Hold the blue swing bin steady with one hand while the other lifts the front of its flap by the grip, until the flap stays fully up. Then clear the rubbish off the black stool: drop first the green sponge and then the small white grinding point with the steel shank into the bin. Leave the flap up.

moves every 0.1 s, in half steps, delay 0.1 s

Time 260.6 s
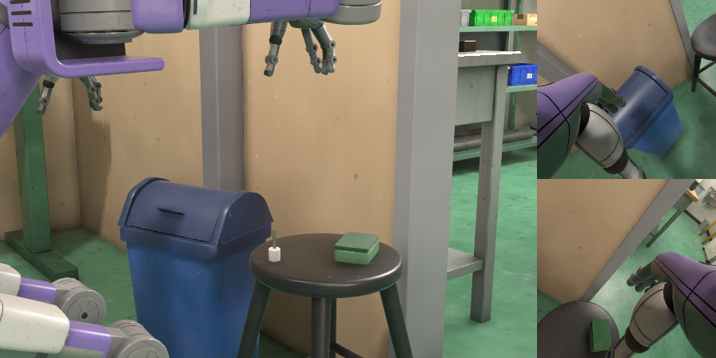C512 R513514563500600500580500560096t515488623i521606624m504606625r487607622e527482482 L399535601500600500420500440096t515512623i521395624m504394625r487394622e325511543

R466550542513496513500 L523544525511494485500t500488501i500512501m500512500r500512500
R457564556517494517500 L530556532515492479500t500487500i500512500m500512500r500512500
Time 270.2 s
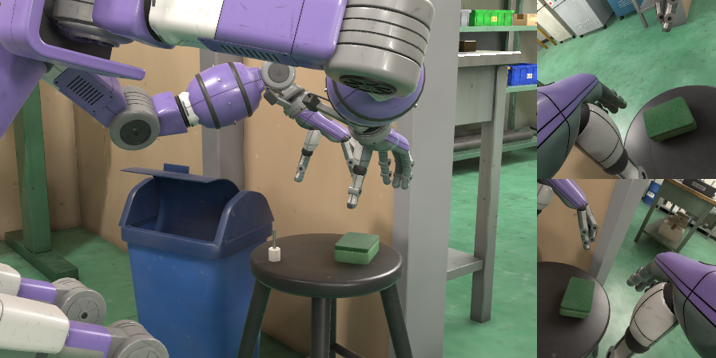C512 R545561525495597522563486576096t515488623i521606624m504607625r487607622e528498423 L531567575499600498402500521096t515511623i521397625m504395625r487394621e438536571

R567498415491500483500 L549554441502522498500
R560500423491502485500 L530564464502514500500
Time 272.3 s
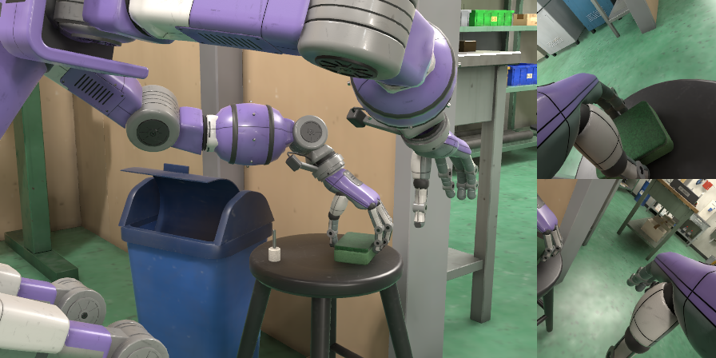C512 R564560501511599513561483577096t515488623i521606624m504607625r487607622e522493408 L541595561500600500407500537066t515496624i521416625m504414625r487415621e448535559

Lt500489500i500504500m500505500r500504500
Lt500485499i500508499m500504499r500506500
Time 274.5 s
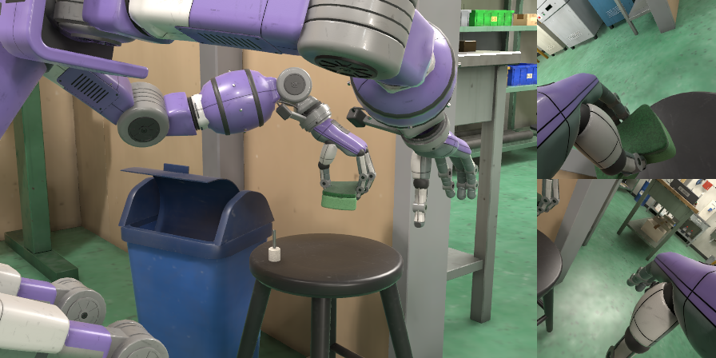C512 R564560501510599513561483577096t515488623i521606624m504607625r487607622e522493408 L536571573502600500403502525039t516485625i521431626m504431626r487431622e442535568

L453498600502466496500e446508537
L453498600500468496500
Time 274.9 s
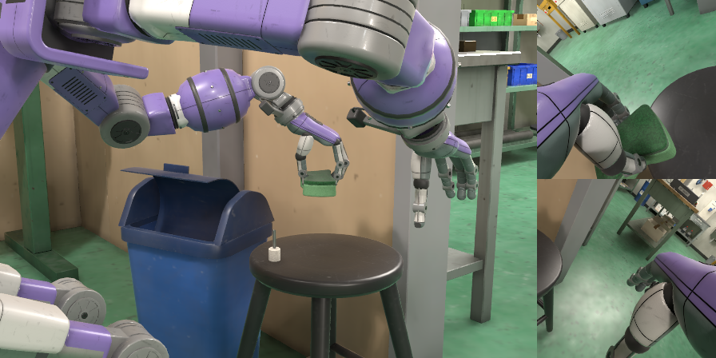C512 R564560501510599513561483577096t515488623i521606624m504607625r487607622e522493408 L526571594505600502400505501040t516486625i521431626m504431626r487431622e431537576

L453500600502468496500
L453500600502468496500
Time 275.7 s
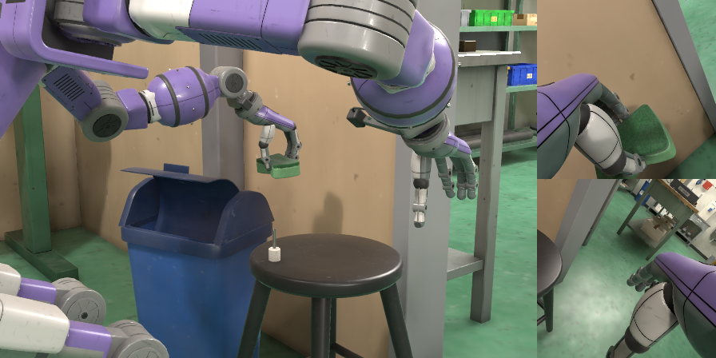C512 R564560501510599513561483577096t515488623i521606624m504607625r487607622e522493408 L506570636509599507411511455040t516486625i521431626m504431626r487431622e418535584

L435502589502464496500
L429504582502464496500
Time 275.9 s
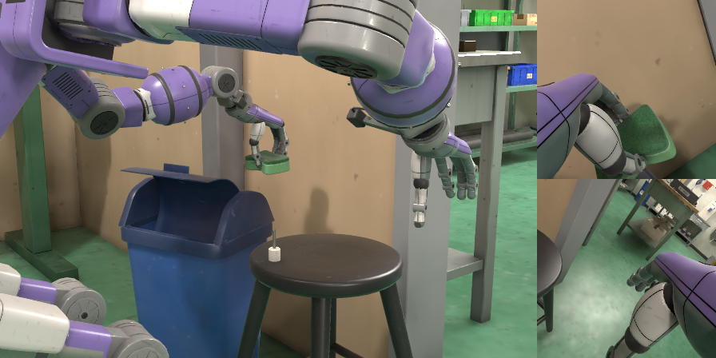C512 R564560501511599513561483577096t515488623i521606624m504607625r487607622e522493408 L499570646509599509418512444040t516486625i521431626m504431626r487431622e415534586

L424504580502464496500
L422506576502466496500
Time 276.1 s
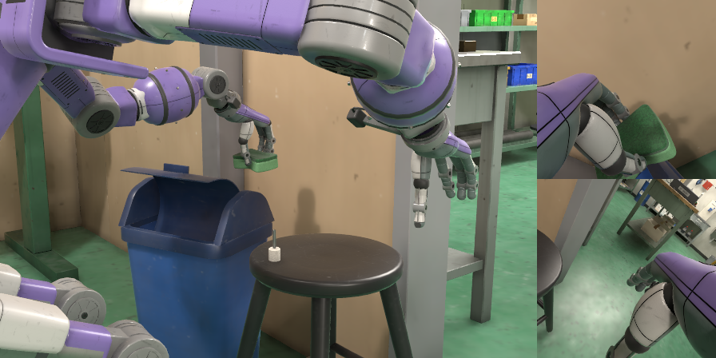C512 R564560501510599513561483577096t515488623i521606624m504607625r487607622e522493408 L492571655509599511426514434040t516486625i521431626m504431626r487431622e413533587

L422512572502466496500
L433534562502470496500
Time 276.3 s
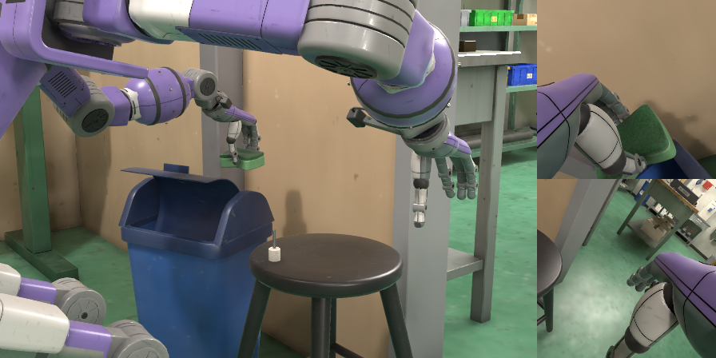C512 R564560501510599513561483577096t515488623i521606624m504607625r487607622e522493408 L483571663509599512435515425040t516486625i521431626m504431626r487431622e410533588

L445562549502476496500
L471570526502486498500
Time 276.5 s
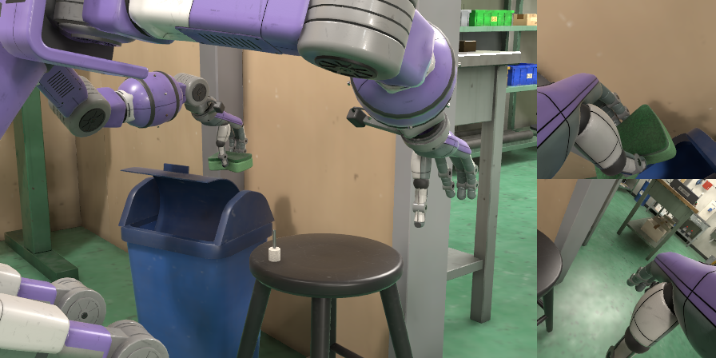C512 R564560501511599513561483577096t515488623i521606624m504607625r487607622e522493408 L476576669510599514444517419040t516486625i521431626m504431626r487431622e408533588

L487560511
L500538502
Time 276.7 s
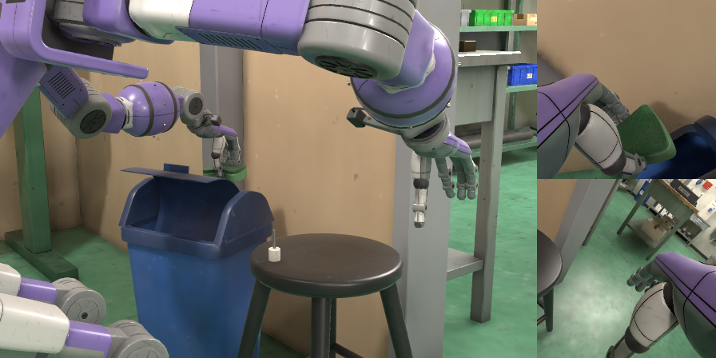C512 R564560501511599513561483577096t515488623i521606624m504607625r487607622e522493408 L474583672510598514447517417040t516486625i521431626m504431626r487431622e408534587

hold
L502502498
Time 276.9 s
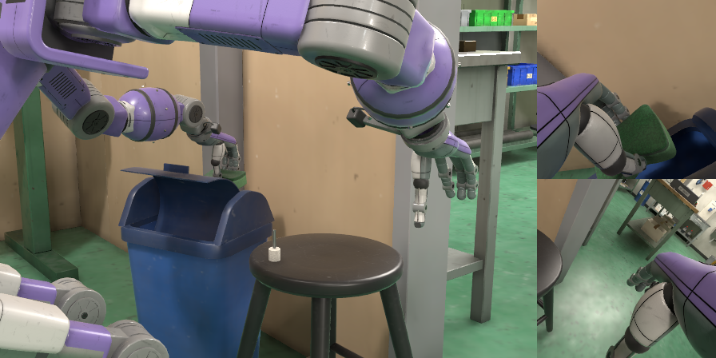C512 R564560501511599513561483577096t515488623i521606624m504607625r487607622e522493408 L474586672510598515447517417040t516486625i521431626m504431626r487431622e410534587

hold
L500500500
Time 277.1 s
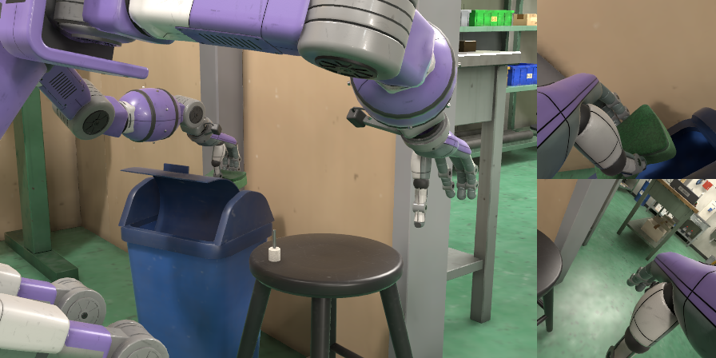C512 R564560501511599513561483577096t515488623i521606624m504607625r487607622e522493408 L474586672510598515447518417040t516486625i521431626m504431626r487431622e410534587

Lt499494500i500501500m500499500r500500499
Lt499502500i500491500m500489500r500490500
Lt499509500i500481500m500482500r501480500
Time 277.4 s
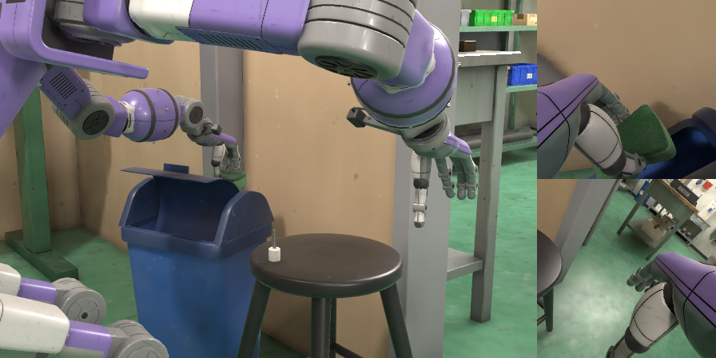C512 R564560501511599513561483577096t515488623i521606624m504607625r487607622e522493408 L474586672510598515447518417041t516486625i521430626m504431626r487430622e410534587

Lt499510499i500481499m500482499r501484500
Lt500509499i500484498m500485498r501486499
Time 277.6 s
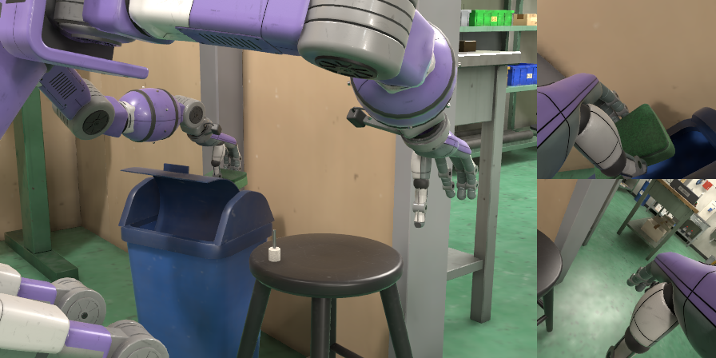C512 R564560501511599513561483577096t515488623i521606624m504607625r487607622e522493408 L474586672510598515447518417055t515491625i521421626m504420626r487420623e410534587

Lt500505500i500494499m500493499r500494499
Lt500502500m500498500
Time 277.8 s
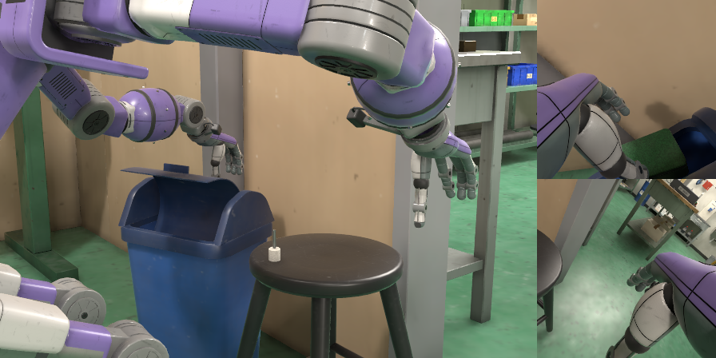C512 R564560501511599513561483577096t515488623i521606624m504607625r487607622e522493408 L474586672510598515447518417072t515497624i521409626m504410625r488411622e410534587

hold
Lt500499500i500501500
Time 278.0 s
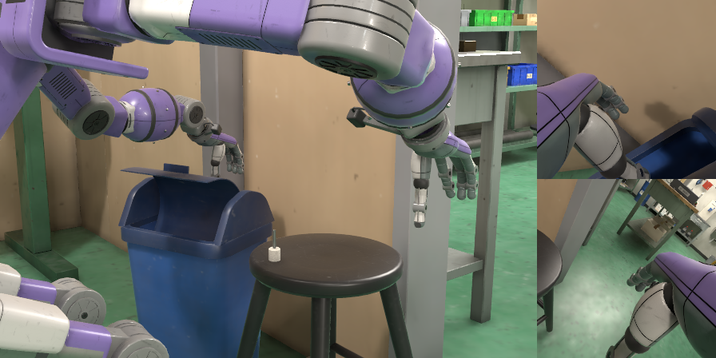C512 R564560501511599513561483577096t515488623i521606624m504607625r487607622e522493408 L474586672510598515447518417077t515499624i521407625m504407625r488408622e410534587

hold
hold
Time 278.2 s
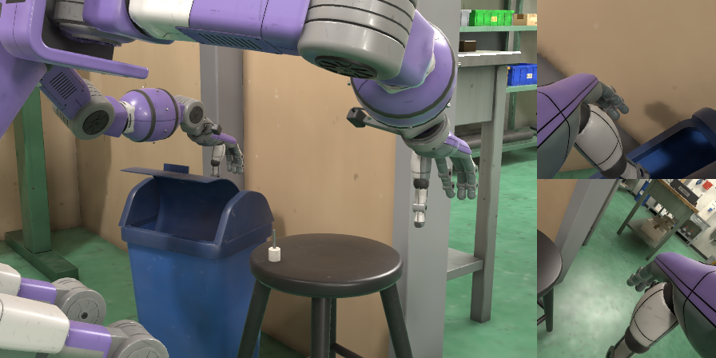C512 R564560501511599513561483577096t515488623i521606624m504607625r487607622e522493408 L474586672510598515447518417076t515499624i521408625m504408625r488408622e410534587

hold
L500474500t500498500i500501500r500504500
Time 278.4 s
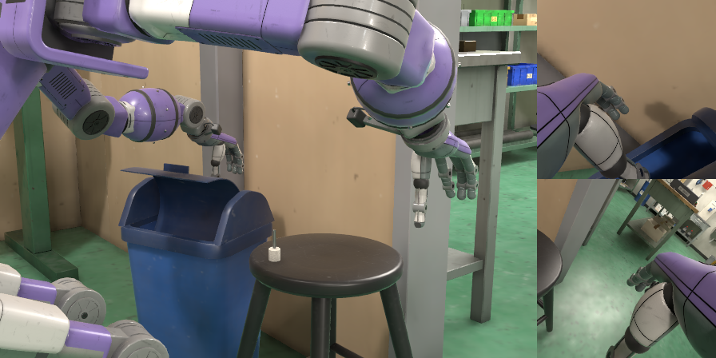C512 R564560501511599513561483577096t515488623i521606624m504607625r487607622e522493408 L474586672510598515447518417075t515498624i521408625m504408625r488408622e410534587

L502448498t501489500i500507500m500503500
L519432483500502502500t500498500i500503500m500502500r500502500
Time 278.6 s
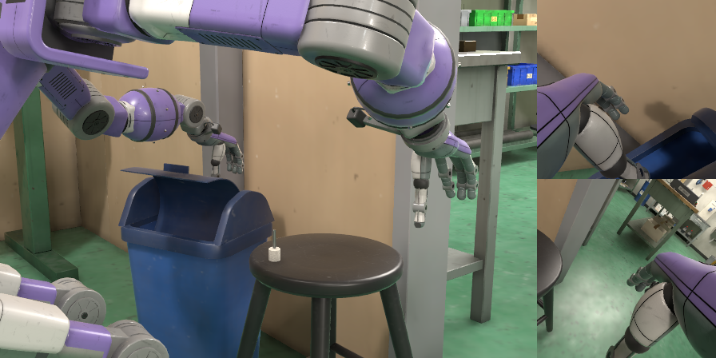C512 R564560501510599513561483577096t515488623i521606624m504607625r487607622e522493408 L474584672510598515447518417075t515498624i521408625m504408625r488408622e409534587

L540434464498504502500t500493500i500505500m500503500r500502500
L561454445496506502500t500502500i500500501m500503500r500501500
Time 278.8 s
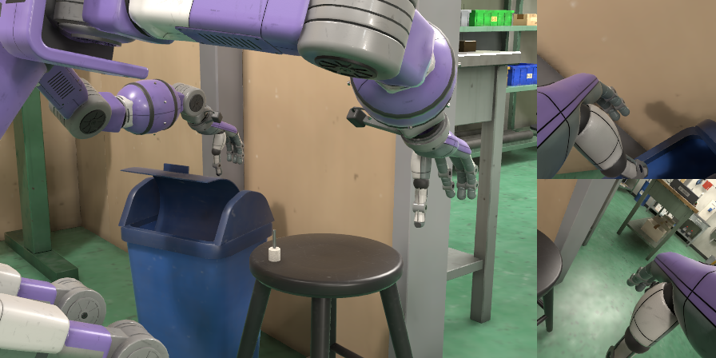C512 R564560501511599513561483577096t515488623i521606624m504607625r487607622e522493408 L475577670509598515447518417065t515492624i521413625m504410625r488411622e408534587

L570478434496508504500i500500501
L576490428498510504500i500499500e531508488
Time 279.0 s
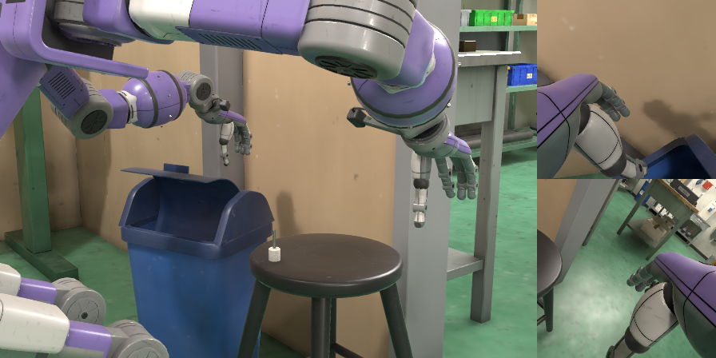C512 R564560501511599513561483577096t515488623i521606624m504607625r487607622e522493408 L481572665509599514445516418064t515491624i521414625m504411625r488412622e410534587

L574494424498510504500
L562496419496510502500
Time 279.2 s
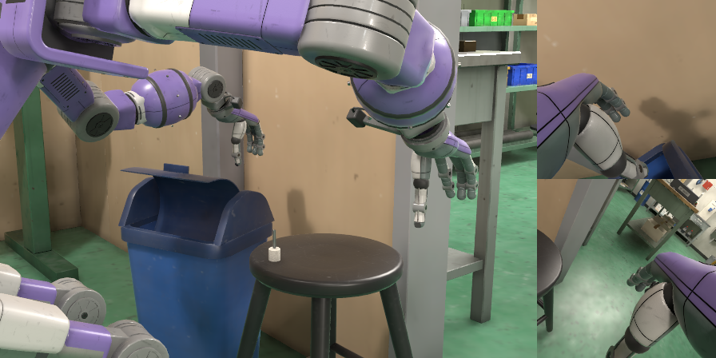C512 R564561501510599513561483577096t515488623i521606624m504607625r487607622e522493408 L489571657508599513442515420065t515493624i521413626m504413625r488412622e413535585

L553496409496510502500
L535496402496510504500
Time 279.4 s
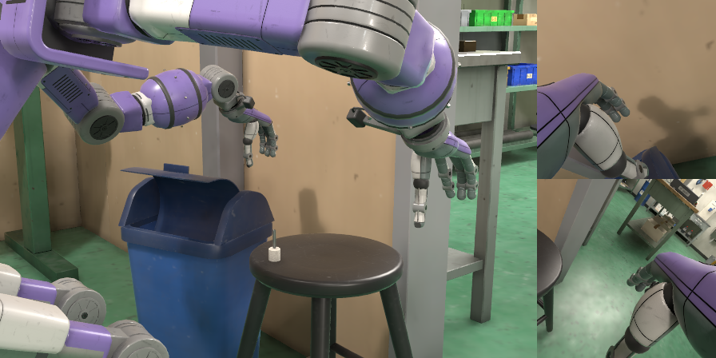C512 R564560501510599513561483577096t515488623i521606624m504607625r487607622e522493408 L496570649508599511439513422066t515493624i521413625m504413625r488412622e416537583

L524498397496510504500
L512498396496508504500
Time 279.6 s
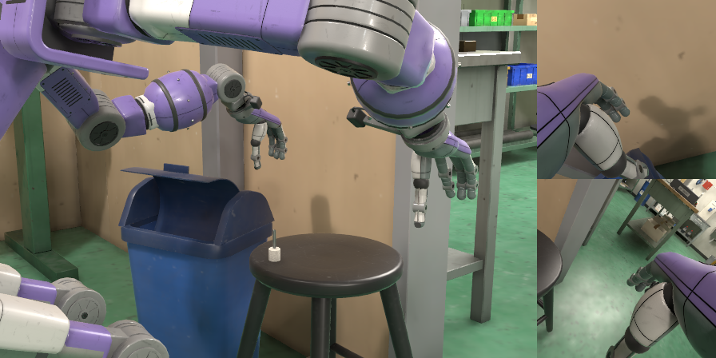C512 R564560501510599513561483577096t515488623i521606624m504607625r487607622e522493408 L500570638507599510436512424066t515494624i521413625m504413625r488412622e416540580

L504498396496508504500
L502498392496508504500
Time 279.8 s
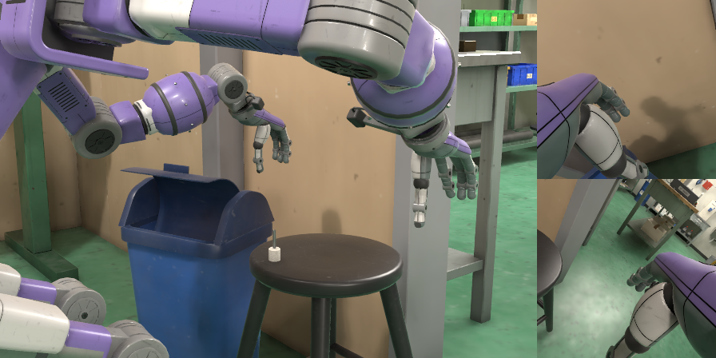C512 R564560501510599513561483577096t515488623i521606624m504607625r487607622e522493408 L502569627506599509434510426066t515494624i521413625m504413625r488412622e415543577

L502498396496508504500
L504498394496510504500
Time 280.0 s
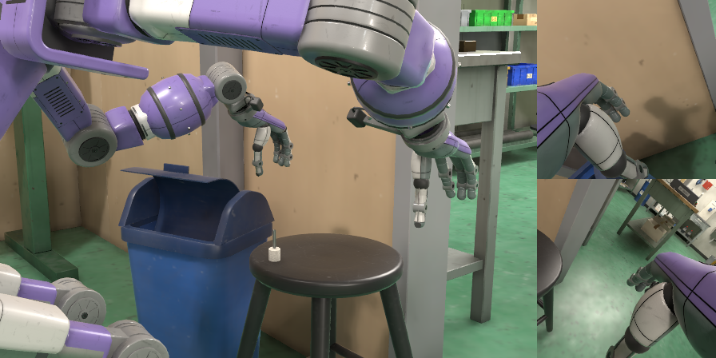C512 R564560501510599513561483577096t515488623i521606624m504607625r487607622e522493408 L502569616505600507432509427066t515494624i521413625m504413625r488412622e414546574

L504498396496510504500e497518474
L504498394496510504500e501516474
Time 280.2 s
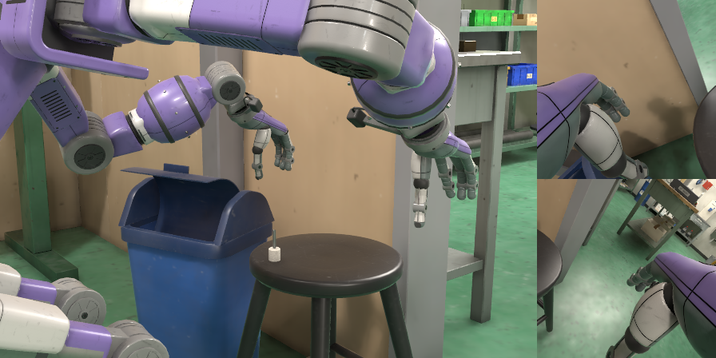C512 R564560501510599513561483577096t515488623i521606624m504607625r487607622e522493408 L502569605504600506429507430066t515494624i521413625m504413625r488412622e414549570

L502498394496508504500
R500500500 L504498396496508504500
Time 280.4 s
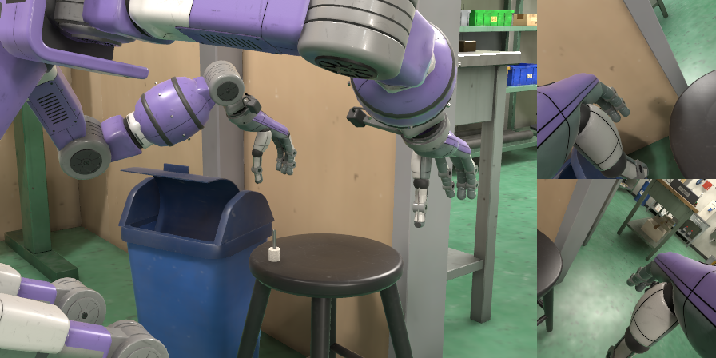C512 R564560501511599513561483577096t515488623i521606624m504607625r487607622e522493408 L503568593504600505427506432066t515494624i521413625m504413625r488412622e413550568

L504498394496508504500
L504500394496510504500
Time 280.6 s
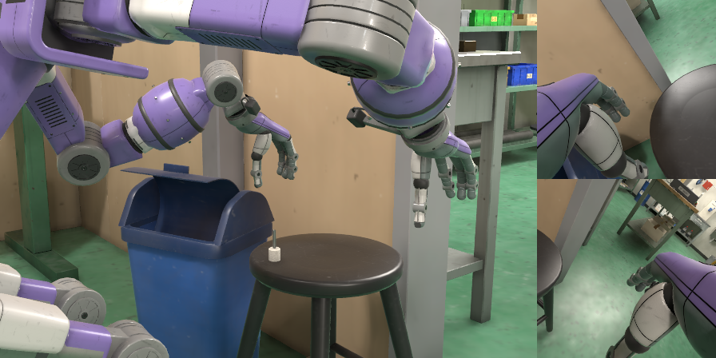C512 R564560501510599513561483577096t515488623i521606624m504607625r487607622e522493408 L503568582503600503425504434066t515494624i521413625m504413625r488412622e415553564

L503506398496510504500
L503532410496508504500e500514468
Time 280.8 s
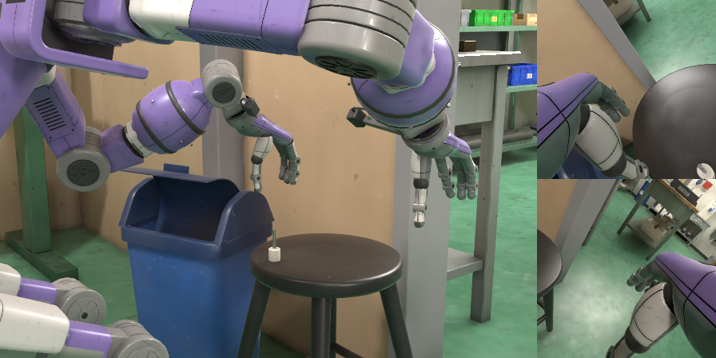C512 R564560501510599513561483577096t515488623i521606624m504607625r487607622e522493408 L503568571502600502423503436066t515494624i521413625m504413625r488412622e416554560

L502556434e487512481
L500562466498502500500e479510489
